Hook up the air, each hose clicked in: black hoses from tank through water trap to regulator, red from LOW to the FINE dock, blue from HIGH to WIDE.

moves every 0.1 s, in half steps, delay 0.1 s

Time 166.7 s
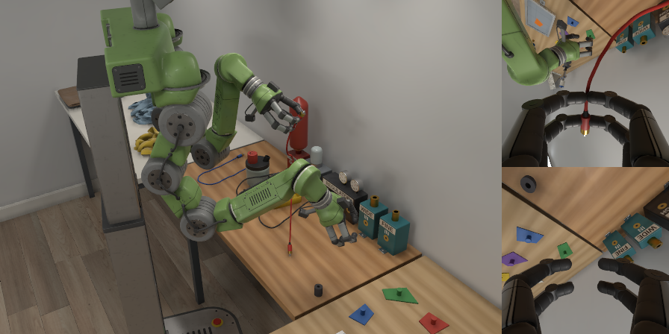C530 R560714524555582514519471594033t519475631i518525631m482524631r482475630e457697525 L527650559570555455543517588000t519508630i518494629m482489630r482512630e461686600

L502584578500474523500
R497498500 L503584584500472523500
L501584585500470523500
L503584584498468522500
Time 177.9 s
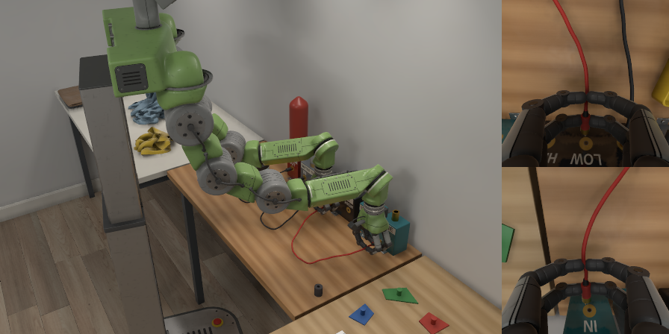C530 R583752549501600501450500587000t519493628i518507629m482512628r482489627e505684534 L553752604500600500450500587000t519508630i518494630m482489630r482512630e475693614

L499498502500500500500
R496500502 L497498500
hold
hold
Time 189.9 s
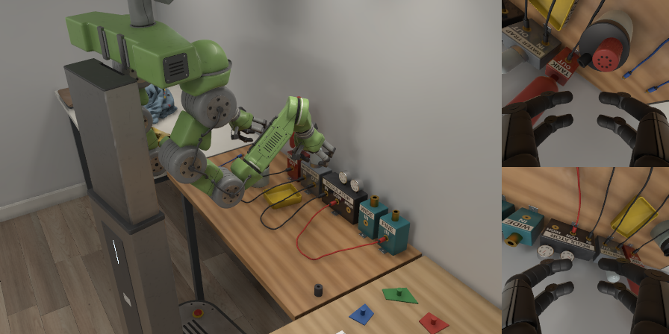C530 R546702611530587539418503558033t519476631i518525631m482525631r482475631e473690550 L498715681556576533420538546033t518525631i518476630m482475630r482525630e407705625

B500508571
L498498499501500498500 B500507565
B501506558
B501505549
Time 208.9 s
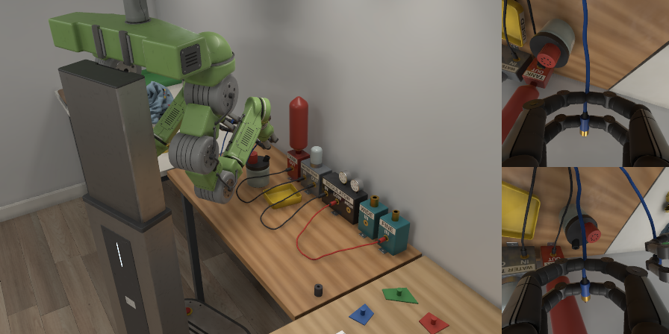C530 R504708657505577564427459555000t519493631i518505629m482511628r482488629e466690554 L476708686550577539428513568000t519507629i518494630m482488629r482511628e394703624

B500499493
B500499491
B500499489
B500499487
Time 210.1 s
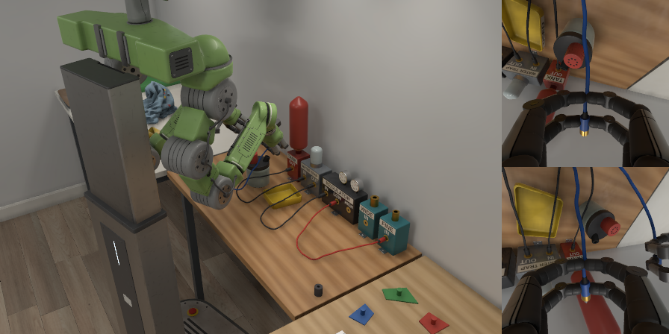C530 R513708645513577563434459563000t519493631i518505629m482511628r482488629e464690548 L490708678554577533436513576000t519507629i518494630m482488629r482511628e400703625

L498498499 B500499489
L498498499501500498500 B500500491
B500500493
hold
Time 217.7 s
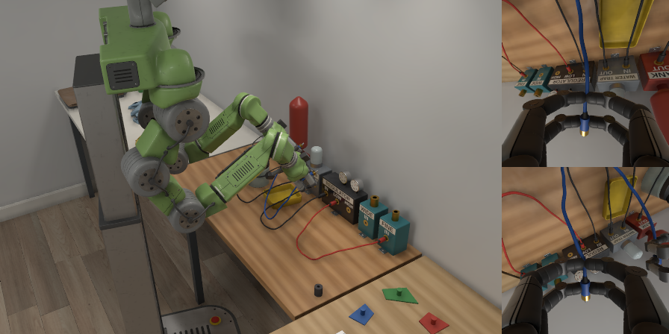C530 R537708586542577549473459587000t519492632i518506631m482511629r482488629e446690525 L532708626564577502482513597000t519507629i518494630m482488629r482511628e428703623

hold
hold
hold
hold
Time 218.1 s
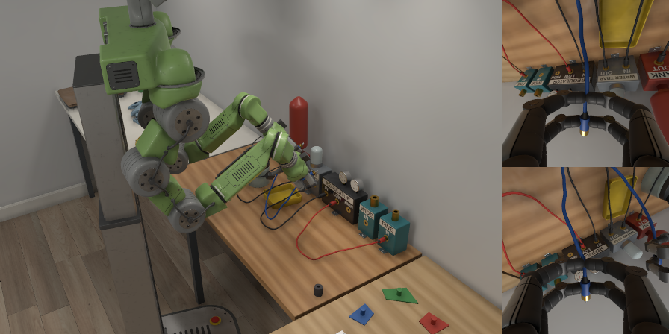C530 R537708586542577549473459587000t519492632i518506631m482511629r482488629e446690525 L532708626564577502482513597000t519507629i518494630m482488629r482511628e428703623

R513500493497500498500 L515500494498500499500
R530500485495500493500 L532502485494498498500
R549502477493498489500 L549510470490496497500
R562506467490498487500 L559518455487496497500
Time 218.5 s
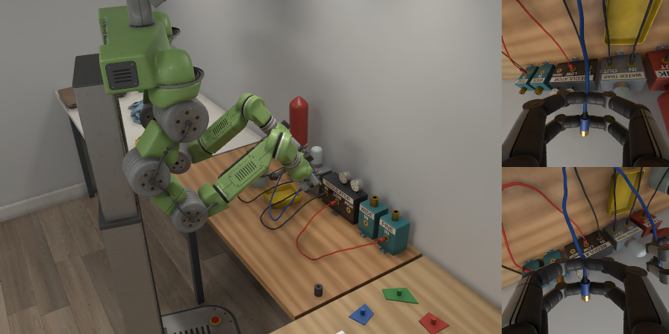C530 R541708584544577547472462588000t519492632i518506631m482511629r482488629e448690526 L537709624565576501481516597000t519507629i518494630m482488629r482511628e431703623

R573516450486496486500 L550534430481496498500
R573528433481496482500 L535548408476494501500
R560540420479494481500 L517562401477494510500
R547552412474492485500 L506572403481494521500
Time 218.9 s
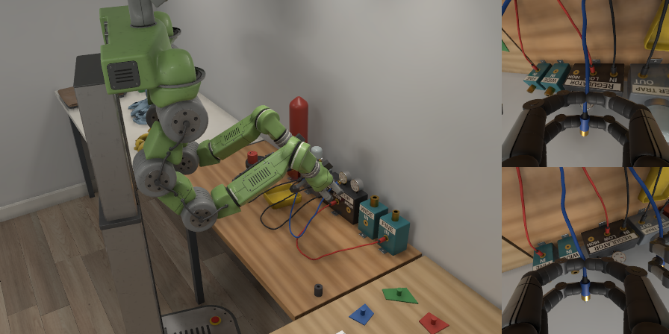C530 R557713572551576540465476591000t519492632i518506631m482511629r482488629e455692528 L547717608564576493476529593000t519507629i518494630m482488629r482511628e438703622

R537564412470490496500 L506580418490492538500
R533572416467490510500 L514586434500492551500
R530574430465490525500 L520586449507492559500
R527572443465490538500 L523582462508494560500
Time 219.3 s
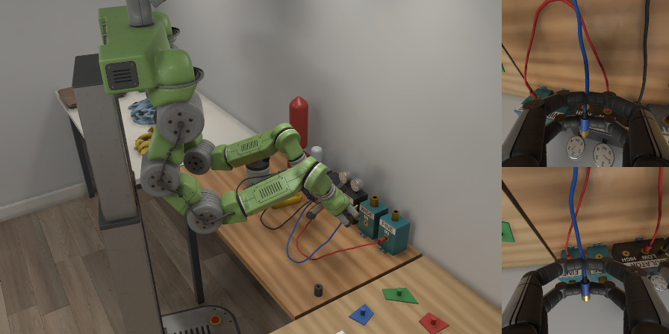C530 R566728554547584527457495590000t519492632i518506631m482511629r482488629e460694529 L549736591539592492462524589000t519507629i518494630m482488629r482511628e451701617

R525562461470492538500 L532568479510496551500
R526550477476494530500 L540558498509496540500
R524534496486496517500 L535540510506498525500
R519520508495498506500 L524522514503500512500
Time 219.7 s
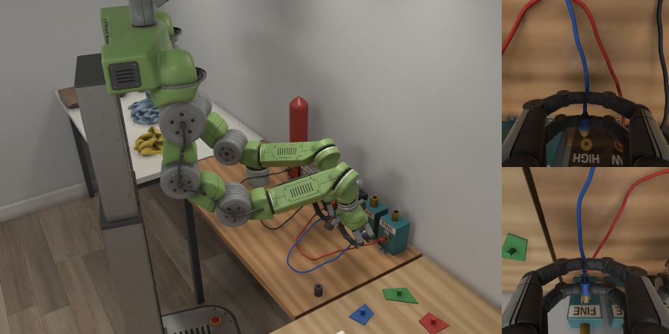C530 R572741546524597511452502588000t519492632i518506631m482511629r482488629e479690531 L557751588505600500454503589000t519507629i518494630m482488629r482511628e476689610

R509508507 L510508510501500506500
hold
hold
hold
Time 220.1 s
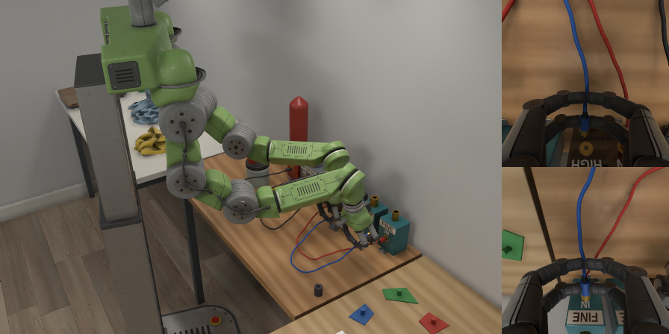C530 R574743547522597510452502588000t519492632i518506631m482511629r482488629e483689531 L559753590500600500454500589000t519507629i518494630m482488629r482511628e484683609

L499500502
L500500503
L505498507501500498500
R496498502 L510496513
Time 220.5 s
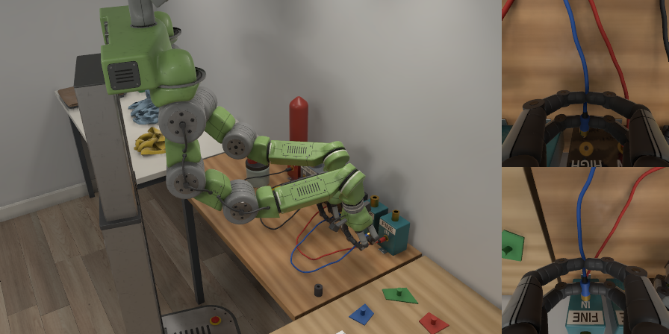C530 R574743547522597510452502588000t519492632i518506631m482511629r482488629e483689531 L559753590501600500454500589000t519507629i518494630m482488629r482511628e484683609

L513498513
L514498511
L513498510
L513496510
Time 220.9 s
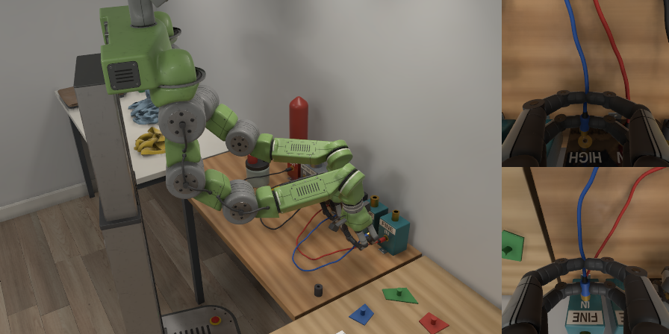C530 R574743547523597510452502588000t519493632i518506631m482511629r482488629e483689531 L563753592501600501454500589000t519507629i518494630m482488629r482511628e487680609

L511496509500500497500
L510494510
L513492510
L517492511
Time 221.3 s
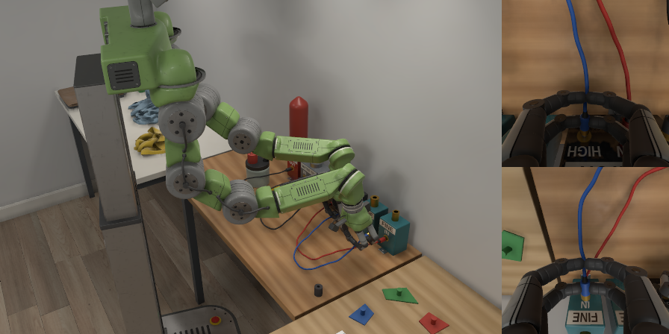C530 R574743547523597510452502588000t519493632i518506631m482511629r482488629e483690531 L564753594502600501454500589000t519507629i518494630m482488629r482511628e489679610

L521490512
L523490513
L528488517
L531486519
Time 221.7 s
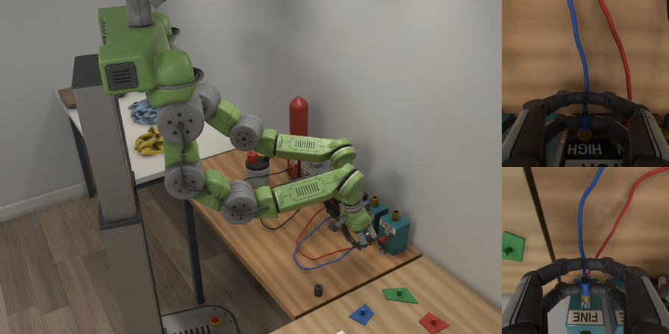C530 R573743546523597510452502588000t519493632i518506631m482511629r482488629e483689531 L565753594501600501454500589000t519507629i518494630m482489629r482511628e491676610

hold
hold
hold
L514490508
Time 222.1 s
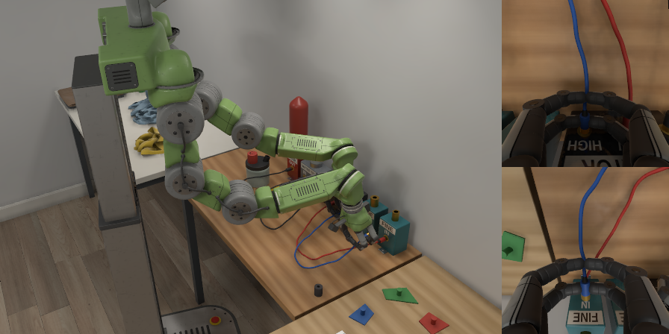C530 R573743546523597510452502588000t519493632i518506631m482511629r482488629e483689531 L567753595501600501454500589000t519507629i518494630m482488629r482511628e492675610

L506492505
L499494502
L493498499
L493498499
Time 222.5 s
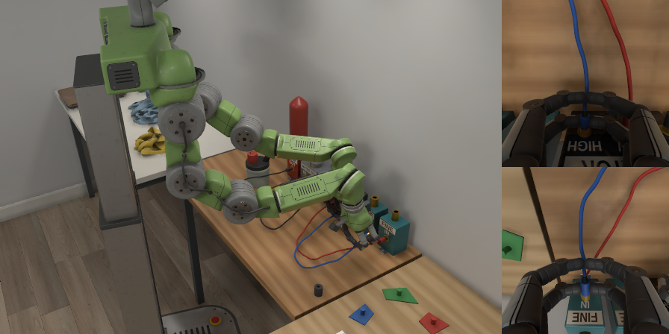C530 R574744547522597510452502588000t519493632i518506631m482511629r482488629e484689532 L566753594502600501454500589000t519507629i518494630m482488629r482511628e491676610

hold
hold
L491498498
hold
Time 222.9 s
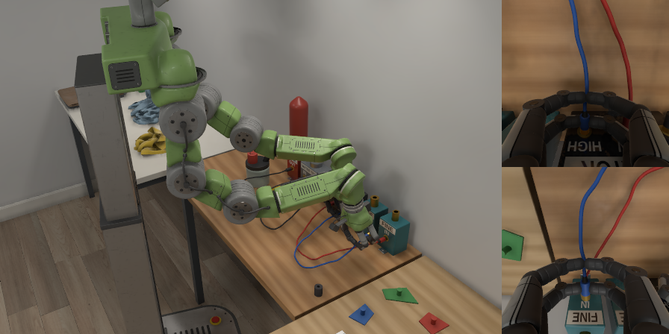C530 R574743547522597510452502588000t519493632i518506631m482511629r482488629e483689531 L566753594502600501454500589000t519507629i518494630m482488629r482511628e490677610

hold
Lt499480485i500531472
L491498498t499488491i500522482m500522484r500478485
Lt500504499i500500495m500504496r500497497
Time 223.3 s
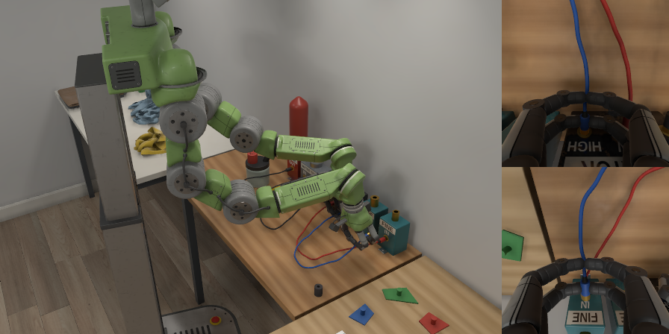C530 R574744547522597510452502588000t519493632i518506631m482511629r482488629e483690531 L566753594502600501454500589000t518507629i518494630m482488629r482511629e490678610

L491496498t500516503i500484500m500489501r500512502
Lt500518504i500480501m500487502r500514502
L496498499500500500500t500516503i500480502m500486502r500515502
Lt500505500i500492501m500494501r500506501
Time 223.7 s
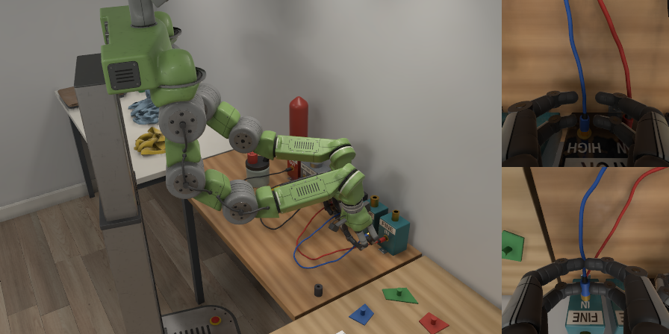C530 R574743547523597510452502588000t519493632i518506631m482511629r482488629e483690531 L565753594502600501454500589028t518523632i518479630m482478630r482521630e489678610

L499498502m500499500
Lt500498499i500502500r500499500
R499498502
hold
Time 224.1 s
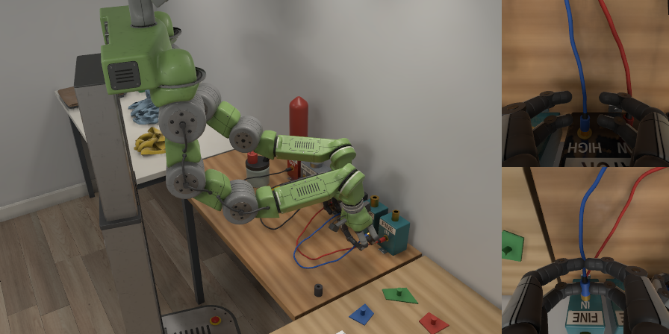C530 R574744547522597510452502588000t519493632i518506631m482511629r482488629e483689531 L566753594502600501454500589034t518525631i518475631m482475631r482525631e490678610

hold
R492500514498500503500 L494482501
R485504529497500508500 L490464503500500497500
R478506547496500512500 L480448512501498488500
R472510562494500513500 L469438526502496478500
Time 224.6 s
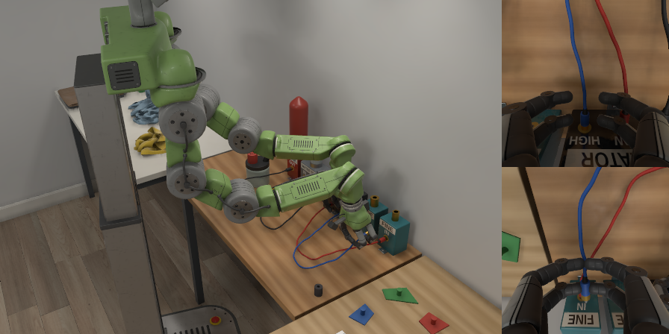C530 R573744550520598509452502588000t519493632i518506631m482511629r482488629e484689533 L565749594503600501454501589033t518525631i518475631m482475631r482525631e488679610

R469512575492498517500 L455436551500492464500
R474518579492498519500 L444438571499486453500
R496522566494500518500 L435438582497484452500
R518526548496500512500 L437436586497484459500
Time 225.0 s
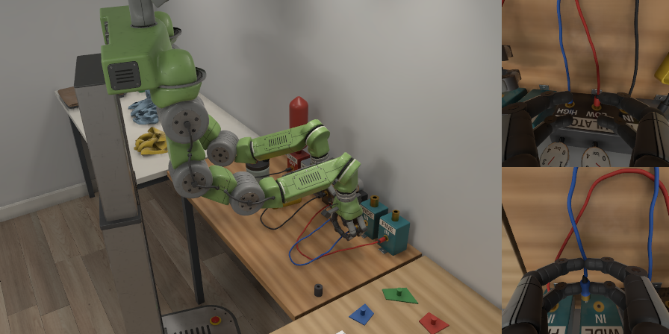C530 R567748564508600503451501587000t519493632i518506631m482511629r482488629e488686539 L557736603527596502450513586033t518525631i518475631m482475631r482525631e466694616

R529522528498500506500 L441438584496482463500
R524518514498500503500 L445442579493482467500
R512508504 L450450570494486472500
R502500501 L457456558496488476500
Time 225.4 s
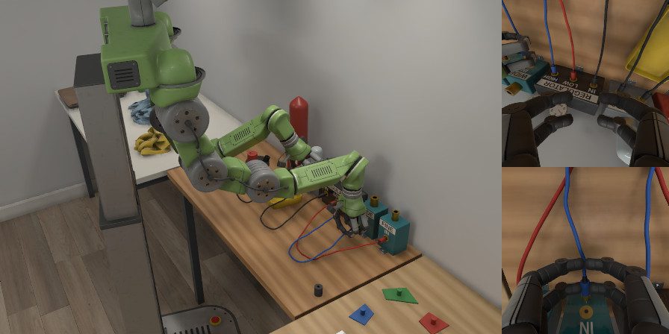C530 R571753571501600500451500587000t519493632i518506631m482511629r482488629e498682545 L545722621553585503446531578033t518525631i518475631m482475631r482525631e442702623

L468468541496492482500
L479478527497494488500
L490490515
hold
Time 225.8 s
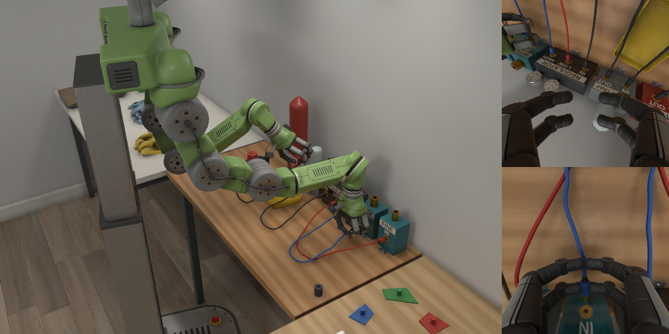C530 R571753572501600500451501587000t519493632i518506631m482511629r482488629e499681545 L538715630564576504446541574033t518525631i518476631m482475631r482525631e430703624

hold
hold
hold
hold
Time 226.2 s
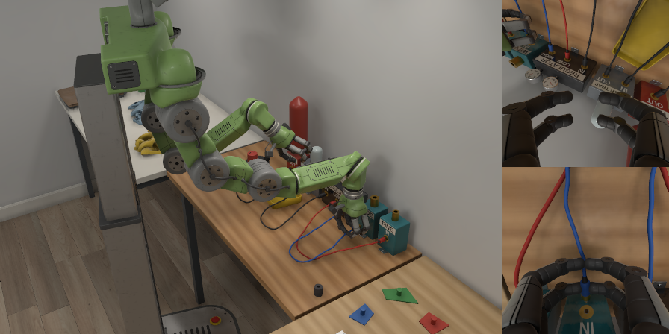C530 R572753572501600500451500587000t519493632i518506631m482511629r482488629e499682545 L538715631564576505446541574033t518525631i518476631m482475631r482525631e430703624

hold
R498498499
L498498499
hold
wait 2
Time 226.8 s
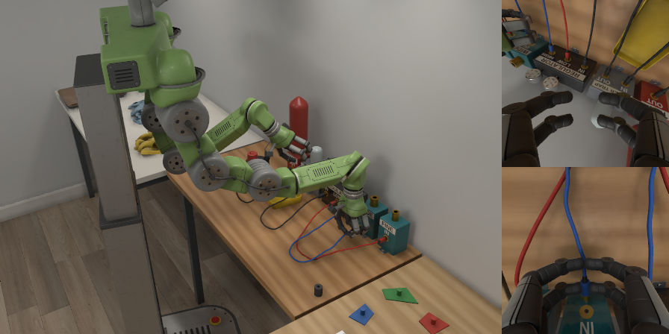C530 R572753572501600500451501587000t519493632i518506631m482511629r482488629e499682545 L538714631564576505446541574033t518525631i518476631m482475631r482525631e430703624

R506496505501502498500
R515494510
R517494511503502500500
R514496511
R512496507
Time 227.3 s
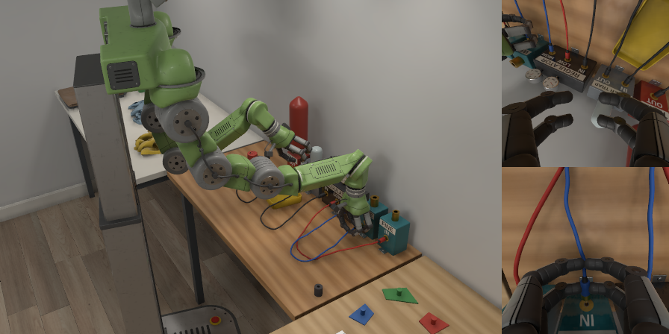C530 R574752573502600501452500588000t519493632i518506631m482511629r482488629e501680546 L538714631564576505446541574033t518525631i518476631m482475631r482525631e430703624

R511494506
R512492507
R515490510
R520490511
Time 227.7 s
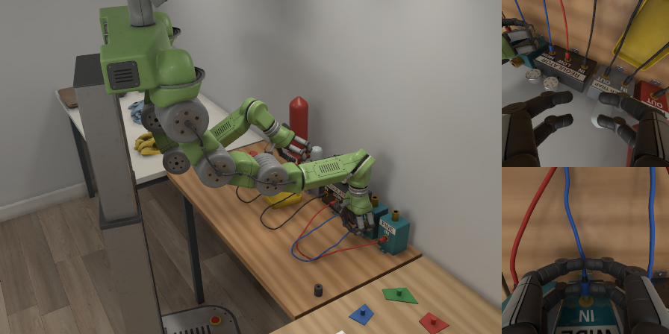C530 R576753574501600501452499588000t519493632i518506631m482511629r482488629e504678547 L538714631565576505446541574033t518525631i518476631m482475631r482525631e430703624

R523490513
R526488515
R526488515
hold
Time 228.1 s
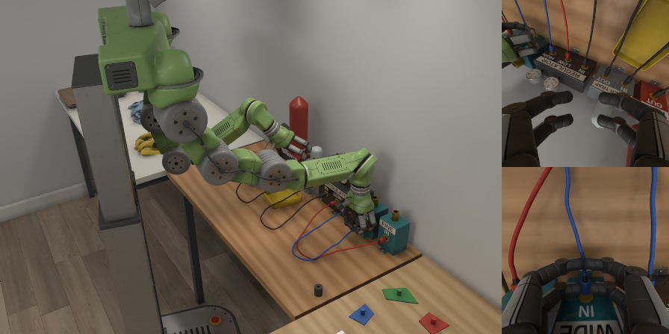C530 R578752575500600501452499588000t519493632i518506631m482511629r482489629e507676548 L538714631565576505446541574033t518525631i518476631m482475631r482525631e430703624

hold
hold
R514490508
R506492502
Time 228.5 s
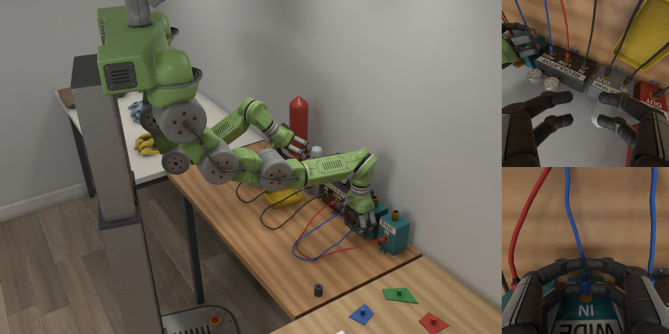C530 R578752575501600501452500588000t519493632i518506631m482511629r482489629e507676548 L537714630565576505446541574033t518525631i518476631m482475631r482525631e430703624

R498494499
R491496495
R490498497
hold
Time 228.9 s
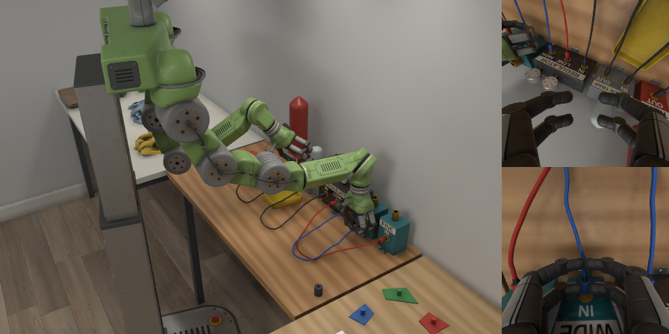C530 R577752575502600502452499588000t519493632i518506631m482511630r482488630e505678547 L538715631564576505446541574033t518525631i518476631m482475631r482525631e430703624

hold
R492498497
Rt500523479
R492498497t500515486i500476479m500477483r500523483
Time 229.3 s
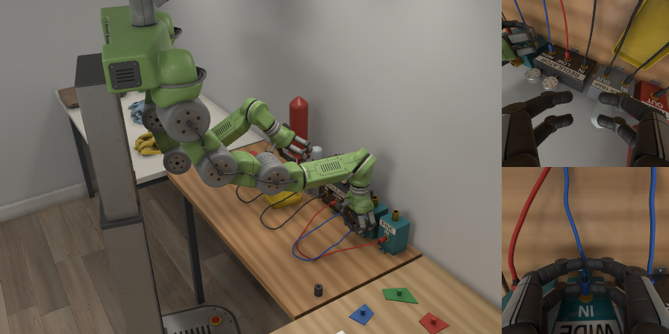C530 R577752575501600502453499588000t519493632i518506631m482511630r482488630e504678547 L538714631564576505446541574033t518525631i518476631m482475631r482525631e430703624

Rt500498495i500498493m500496495r500504495
R492498497t500485500i500516499m500512501r500489501
R492498497t500483502i500520501m500515501r500487501
Rt499484502i500520502m500515501r500486501
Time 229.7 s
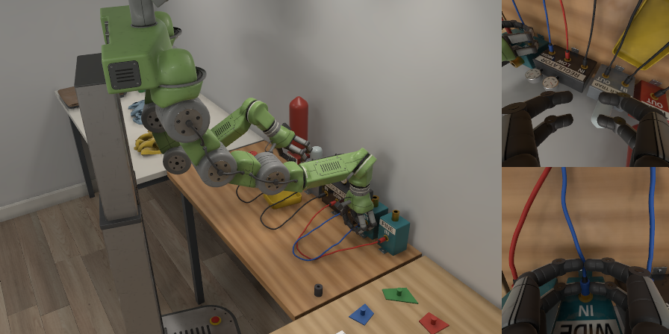C530 R577752575501600501453499588004t519488629i518508628m482513629r482486629e504678547 L538714631564576505446541574033t518525631i518476631m482475631r482525631e429703624

R498498499t500494500i500509501m500507501r500493501
Rt500500499i500502500m500501500r500499500
R500498500
hold
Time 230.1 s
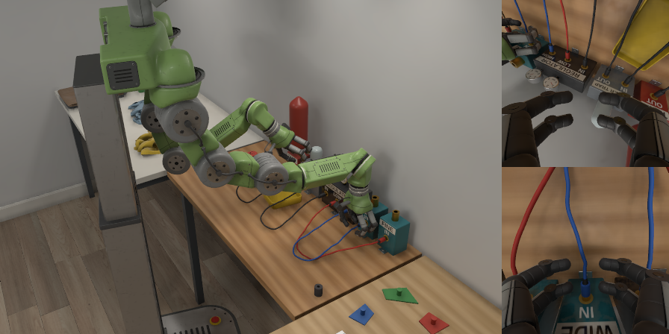C530 R577752575502600502452499588036t519474631i518526631m482526631r482474631e504678547 L538714631565576505446541574033t518525631i518476631m482475631r482525631e430703624

Ri500499500
R495488496
R492472494
R488454483501502493500
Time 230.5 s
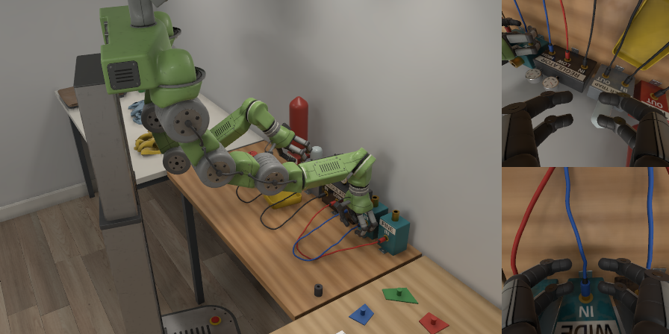C530 R576751575502600501452499588033t519475631i518525631m482525630r482475631e504678547 L538714631564576505446541574033t518525631i518476631m482475631r482525631e430703624

R480442461502506484500
R472436435505512474500
R466438407509518463500e391552444
R463438392511522460500e385548442
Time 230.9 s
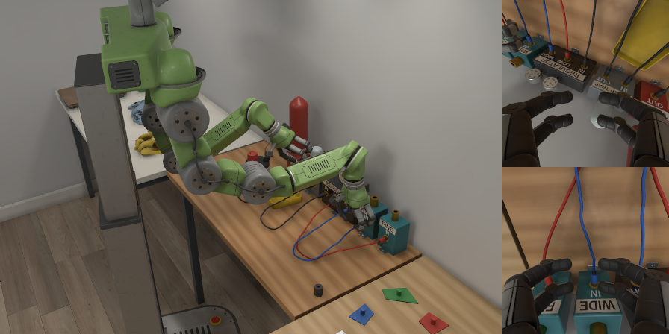C530 R574740567513599504456503590033t519475631i518525630m482525630r482475631e492683541 L538714631564576505446541574033t518525631i518476631m482475631r482525631e430703624

R464440387512524466500e396532451
R467440390512526472500e412518463
R467444390513526474500e421512471
R469446397513524477500e434508483
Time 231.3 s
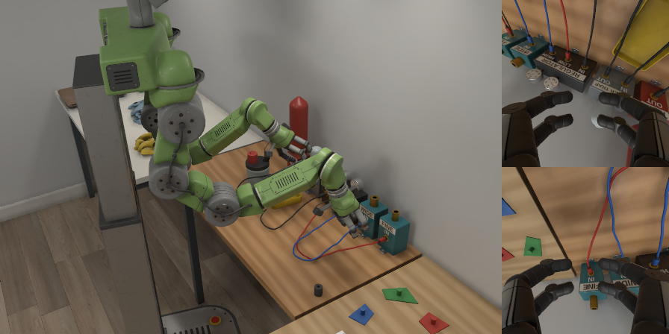C530 R567726544539592508473503596033t519475631i518525630m482525630r482475630e469690530 L538714631565576505446541574033t518525631i518476631m482475631r482525631e430704624

R474452410513520480500
R479462430511516483500
R484472449507512488500
R491484470503508492500
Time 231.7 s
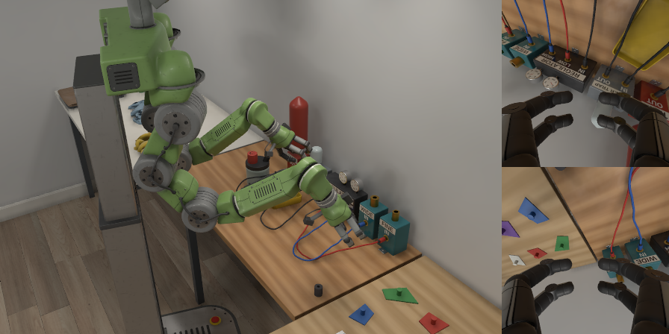C530 R562716524554584510488495599033t519475631i518525630m482525630r482475630e458692527 L538714631564576505446541574033t518525631i518476631m482475631r482525631e430704624

R494494488
hold
hold
hold
